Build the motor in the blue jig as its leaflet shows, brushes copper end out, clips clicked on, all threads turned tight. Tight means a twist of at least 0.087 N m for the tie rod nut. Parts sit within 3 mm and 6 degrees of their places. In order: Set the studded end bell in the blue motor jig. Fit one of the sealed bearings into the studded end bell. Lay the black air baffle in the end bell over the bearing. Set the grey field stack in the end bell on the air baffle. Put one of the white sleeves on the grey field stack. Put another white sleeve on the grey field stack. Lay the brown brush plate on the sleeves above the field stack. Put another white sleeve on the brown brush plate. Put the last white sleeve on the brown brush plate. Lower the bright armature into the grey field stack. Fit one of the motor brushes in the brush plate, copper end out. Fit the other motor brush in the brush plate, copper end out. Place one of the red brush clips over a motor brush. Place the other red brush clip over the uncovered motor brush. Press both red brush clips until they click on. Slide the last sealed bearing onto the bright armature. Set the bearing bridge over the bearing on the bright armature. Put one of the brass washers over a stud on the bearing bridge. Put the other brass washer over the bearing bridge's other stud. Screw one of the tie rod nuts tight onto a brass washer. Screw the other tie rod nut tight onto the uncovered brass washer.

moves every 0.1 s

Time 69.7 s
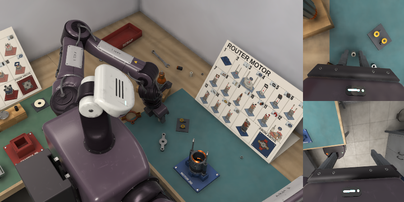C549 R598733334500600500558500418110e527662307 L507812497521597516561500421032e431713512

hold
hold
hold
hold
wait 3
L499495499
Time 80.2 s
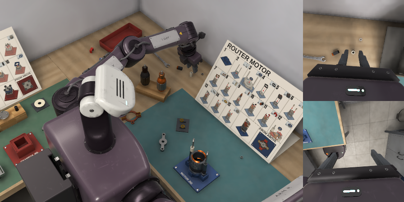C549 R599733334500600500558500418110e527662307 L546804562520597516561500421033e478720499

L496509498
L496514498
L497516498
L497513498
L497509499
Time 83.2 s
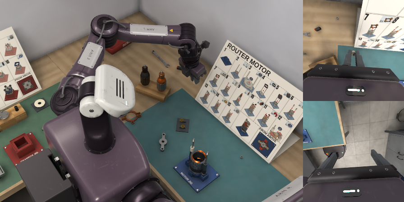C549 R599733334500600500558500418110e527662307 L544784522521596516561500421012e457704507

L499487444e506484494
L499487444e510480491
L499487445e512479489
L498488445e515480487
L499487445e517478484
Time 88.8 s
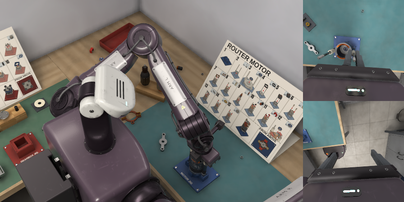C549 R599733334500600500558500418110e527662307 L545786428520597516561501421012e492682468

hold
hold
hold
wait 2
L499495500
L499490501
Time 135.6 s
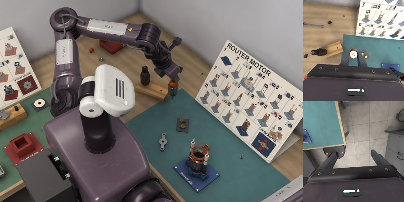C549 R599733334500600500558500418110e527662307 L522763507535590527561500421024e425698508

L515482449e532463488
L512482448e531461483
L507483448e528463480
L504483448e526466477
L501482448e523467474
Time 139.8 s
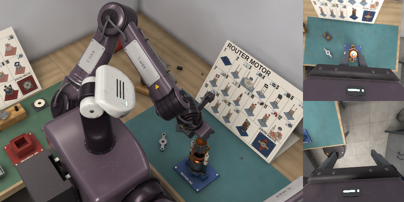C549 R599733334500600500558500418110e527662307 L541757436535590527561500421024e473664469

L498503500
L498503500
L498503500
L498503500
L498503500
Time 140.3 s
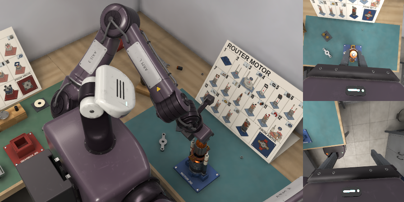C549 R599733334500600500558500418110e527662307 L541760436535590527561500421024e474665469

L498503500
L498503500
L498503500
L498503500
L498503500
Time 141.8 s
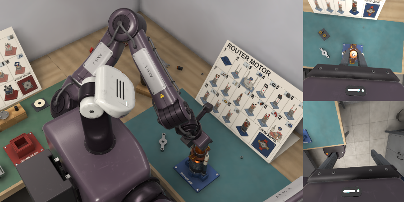C549 R599733334500600500558500418110e527662307 L541769435535590527561500421024e479669469

L498503500
L498503500e502501497
L498503500500500499500e503501497
L498503500e503502499
L499503500e503502499
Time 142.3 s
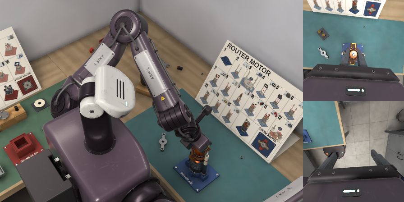C549 R599733334500600500558500418110e527662307 L541772435535590527561499421024e481670468

L499503500
L499503500
L498503500
L498503500
L498503500
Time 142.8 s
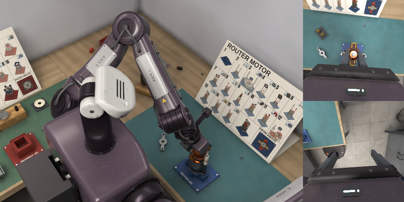C549 R599733334500600500558500418110e527662307 L541775435535590527561499421024e482671468

L498503500
L499503500
L499503500
L498503500
L498503500
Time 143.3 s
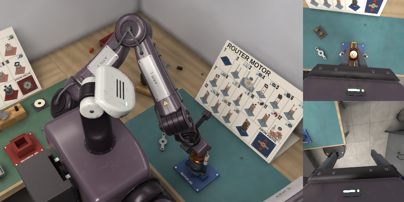C549 R599733334500600500558500418110e527662307 L541778435535590527561499421024e484673468

L498503501
L499502500
L499501500
L498499500
hold
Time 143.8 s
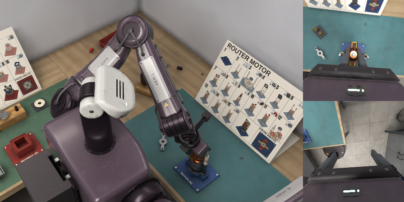C549 R599733334500600500558500418110e527662307 L541780435535590527561499421024e485674467

hold
L498498500
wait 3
L499499500500500500510
L499499500500500500507
hold
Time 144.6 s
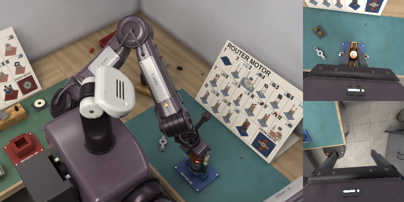C549 R599733334500600500558500418110e527662307 L541780435535590527561499421032e485674467

hold
hold
hold
hold
hold
L498497501
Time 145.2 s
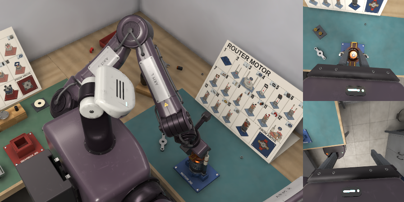C549 R599733334500600500558500418110e527662307 L541780435535590527561499421031e485673468

L498493501
L498485500
L499478500
L499472500
L498469500
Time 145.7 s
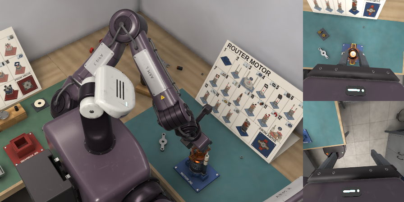C549 R599733334500600500558500418110e527662307 L541769435536590527561499421031e480670469

L498473500
L499481500
L499490501
hold
hold
hold
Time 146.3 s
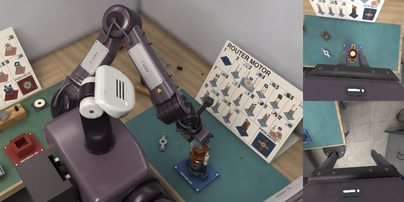C549 R599733334500600500558500418110e527662307 L541762436535590527561499421031e476666470

B501501499
B506505489
B517513472
B528522455
B534527446
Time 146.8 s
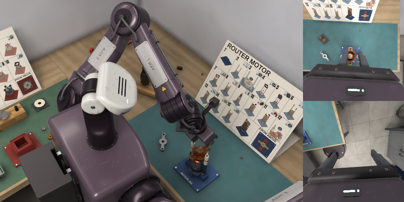C549 R596733330500600501551501414110e524662310 L547762435538589524555500416031e485667476

B535527445
B531523452
B521516465
B508507484
hold
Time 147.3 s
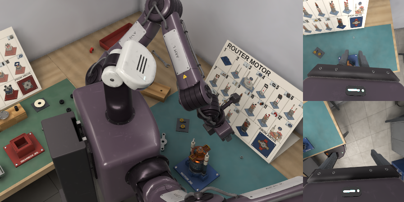C549 R594733327500600500538500407110e517662316 L561762439540590518542499409031e505666486

hold
hold
hold
hold
hold
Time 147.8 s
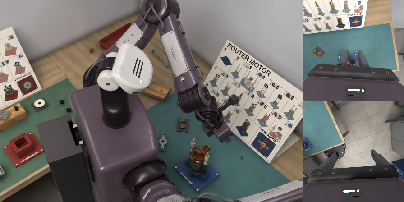C549 R593733326500600500538500408110e518662316 L560762438541590518542499409031e504667486

hold
hold
hold
L497502508500501500500
L496505519499503501500
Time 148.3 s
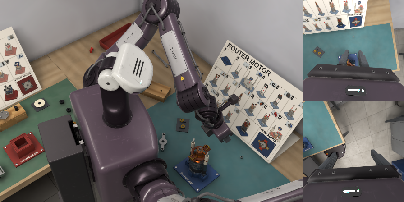C549 R593733326500600500538500407110e517662316 L560762439541590518541500409031e504667487

L493509533499506502500
L490513544499508502500
L487515550499509502500e473513547
L487516553499509503500e468515547
L487516553499509503500e464519545
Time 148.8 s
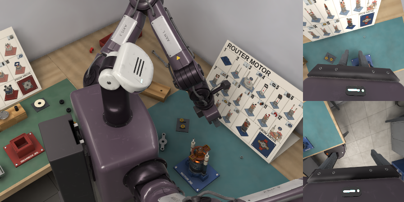C549 R593733326500600500538500407110e517662316 L555770463539592510528499404031e491673510

L487516553499510503500e461523540
L488516553500510503500e460534541
L488516553500510503500e461549541
L487517555500510503500e460553535
L487517555500509503500e461547524
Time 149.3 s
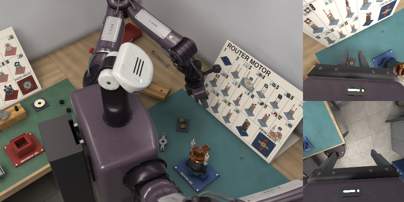C549 R593733326500600500538500407110e517662316 L549779492534594502509499400031e468694533

L487516554501509503500e466536514
L488516553501510503500e471524507
L489516553501510503500e478521504
L488516553501510503500
L487516553501510504500
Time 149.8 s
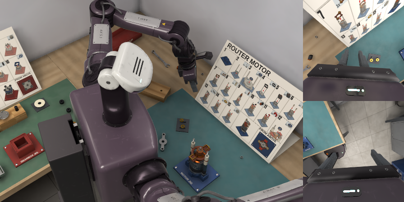C549 R593733326500600500538500407110e517662316 L543789522528596497491500400031e452709538

L488516553501510503500
L488516553501510503500
L488516553501510503500
L489516553501510503500
L489516552502510503500e516507502
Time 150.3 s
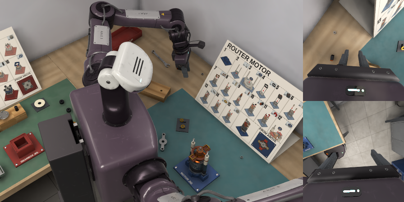C549 R593733326500600500538500407110e517662316 L537798552521597493472499404031e453712538

L489515550502509503500e521506501
L489514545502508502500
L492509535502506501500
L494506521501504501500
L497501509
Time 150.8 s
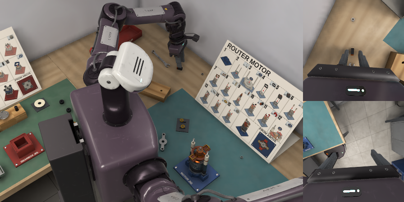C549 R593732327500600500538500407110e517662316 L533805573517598492460500408031e462714538

hold
L499499499
hold
hold
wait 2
L500499498
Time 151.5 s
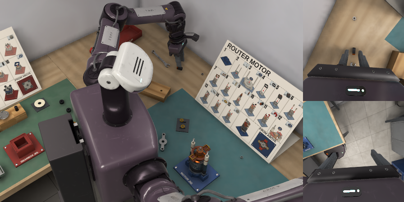C549 R593733327500600500538500407110e517662316 L533805574516598493460500409031e462714538

hold
L499499498
hold
hold
L499503499
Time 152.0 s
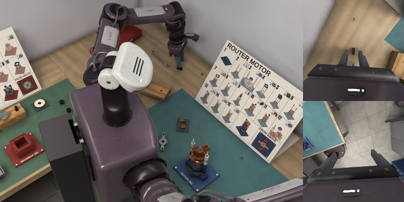C549 R593733327500600500538500407110e517662316 L533805573517598493460500409031e462714538

L499507499500499501500
L499511499500498501500e505508501
L499513499500497500500
L498511500
L499506500
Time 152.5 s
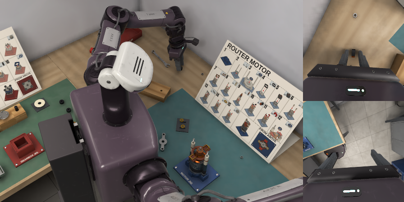C549 R593733327500600500538500407110e517662316 L533811573516599493463500407031e463717539

L499502499
hold
hold
L499499499500500500470
hold
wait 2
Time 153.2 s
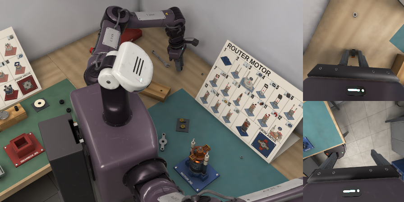C549 R593733327500600500538500407110e517662316 L533812573516599493463499407021e463717539

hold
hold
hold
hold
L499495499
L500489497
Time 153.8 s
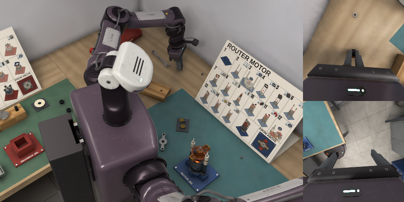C549 R593733327500600500538500407110e517662316 L533811573516599493463499407010e463717539

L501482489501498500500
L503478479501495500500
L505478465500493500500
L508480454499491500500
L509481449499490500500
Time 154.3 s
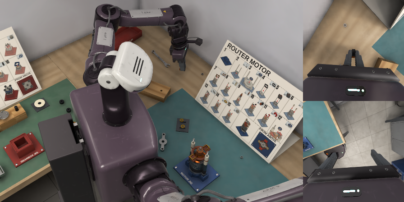C549 R593732327500600500538500407110e517662316 L536801559517598495472500404011e456715539

L509482447500489500500
L508482446500489500500
L507482446499489500500
L506482446499489500500e512491499
L506482446499489500500
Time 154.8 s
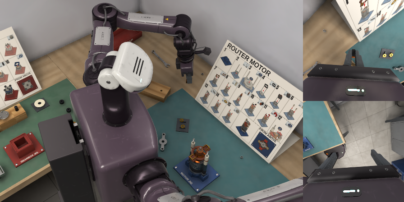C549 R593733326500600500538500407110e517662316 L540791530517598499493500400010e455713539

L505481447500489500500e519484498
L503482446500489500500e523478496
L501482446499489500500e525473493
L499482446499489500500e527470490
L498481446499489500500e530467486
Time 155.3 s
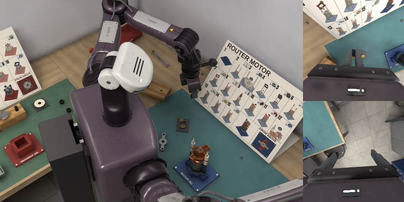C549 R593733326500600500538500407110e517662316 L541781500517598503513500401010e467701535

L497481446499489500500e532466482
L495482447500488500500e532464477
L494482447500488500500e532468474
L493482447499489500500e532474472
L492482447499489500500e528469467
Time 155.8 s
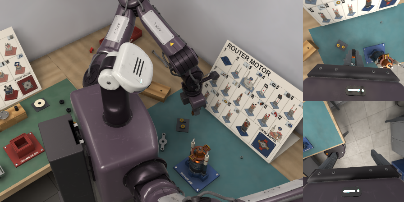C549 R593733326500600500538500407110e517662316 L539771470517598507534500406010e484682522

L491482448499489500500e525470463
L490483448499489500500e525478463
L489488448499489500500e528485462
L488495449499489500500e530490460
L489506453499490500500e531497460
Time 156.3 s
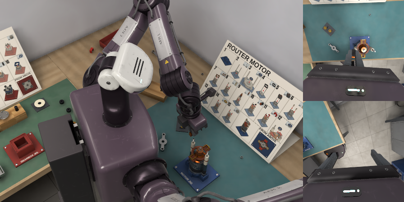C549 R593733326500600500538500407110e517662316 L533764441515598510553500415010e499670500

L490515459499491500500e529502461
L492515470499493500500
L494510482499496500500
L497505493
L498501499
